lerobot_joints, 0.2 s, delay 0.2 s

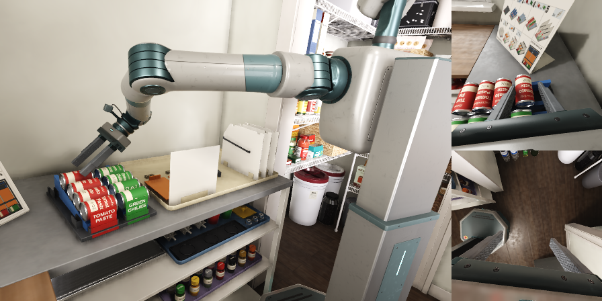R joints 21 109 -53 139 -102 56 -140, 278 -497 143, 0 0 -100, 0 -100 0, 128. L joints 67 88 -94 93 -137 87 -45, 362 855 130, -20 72 -67, 91 39 14, 61. Torso joints 763. Base. Camera -527 752 467, 87 -40 -29, -39 -92 10
{"right_j1.pos": 20.9, "right_j2.pos": 109.4, "right_j3.pos": -53.4, "right_j4.pos": 139.1, "right_j5.pos": -101.8, "right_j6.pos": 56.1, "right_j7.pos": -139.5, "right_grip.pos": 100, "left_j1.pos": 67.0, "left_j2.pos": 88.2, "left_j3.pos": -94.3, "left_j4.pos": 93.3, "left_j5.pos": -136.6, "left_j6.pos": 86.5, "left_j7.pos": -45.0, "left_grip.pos": 48, "t1.pos": 763.3, "forward.pos": 0.0, "left.pos": 0.0, "turn_left.pos": 0.0}

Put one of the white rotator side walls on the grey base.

{"right_j1.pos": 20.9, "right_j2.pos": 109.4, "right_j3.pos": -53.4, "right_j4.pos": 139.1, "right_j5.pos": -101.8, "right_j6.pos": 56.1, "right_j7.pos": -139.6, "right_grip.pos": 100, "left_j1.pos": 69.0, "left_j2.pos": 88.0, "left_j3.pos": -90.9, "left_j4.pos": 101.5, "left_j5.pos": -132.6, "left_j6.pos": 94.2, "left_j7.pos": -50.4, "left_grip.pos": 48, "t1.pos": 763.3, "forward.pos": 0.0, "left.pos": -0.1, "turn_left.pos": 0.0}
